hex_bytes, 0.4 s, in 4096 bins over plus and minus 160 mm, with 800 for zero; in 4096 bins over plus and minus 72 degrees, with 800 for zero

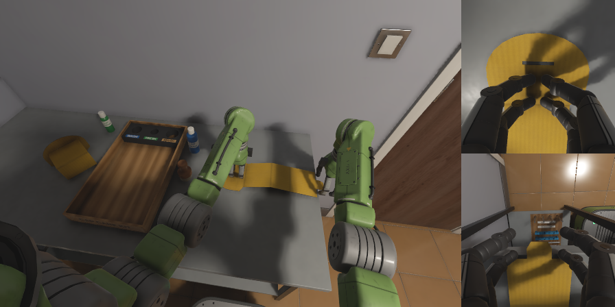R 343 660 417, 1 100 0, -15 0 -99, 60, tips 18 -38 147, 18 38 147, -18 38 147, -18 -39 147. L 23 658 471, 0 100 0, 17 0 99, 6, tips 18 11 146, 18 -11 146, -18 -11 146, -18 11 146. Base. Camera 674, 0 76 65, 100 0 0

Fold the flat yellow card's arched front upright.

82480679A80080080085280080080080080080080080D80280080D7F884F8057D5800800800F0280180E809800800800800800800800800800800803802
